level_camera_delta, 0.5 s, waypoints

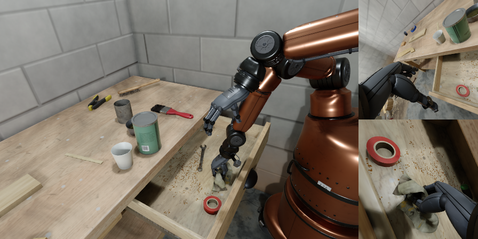R 137 696 632, 33 94 -9, -91 35 22, 0, tips 18 45 99, 18 59 105, 4 54 106, -10 51 103. L 96 334 492, 0 100 0, 95 0 32, 81, tips 13 10 103, 18 -89 104, 3 -89 105, -11 -90 102. Camera 718, -4 53 85, 100 7 0

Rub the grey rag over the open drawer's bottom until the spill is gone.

R450500460500489507500t500520486i499479492m500487494r500500500 L500500499
